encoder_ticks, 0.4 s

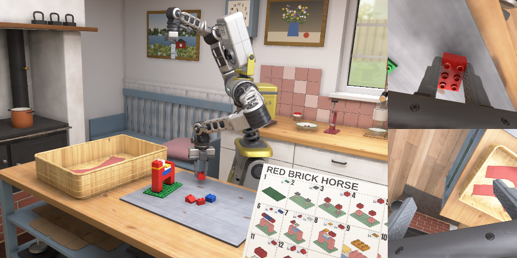R joints 156 4 -131 59 -21 106 -141, 399 -63 536, 0 0 -100, 0 100 0, 110. L joints 43 86 -73 133 67 -71 148, 267 320 45, 0 0 -100, -99 -13 0, 30. Torso joints 467. Base. Camera 393 1793 618, -6 -97 -24, -100 5 3
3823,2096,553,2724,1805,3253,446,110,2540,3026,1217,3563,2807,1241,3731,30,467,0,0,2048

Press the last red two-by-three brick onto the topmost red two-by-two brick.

3823,2097,553,2724,1805,3254,446,110,2638,3032,1319,3464,2973,1125,3458,0,467,0,0,2048
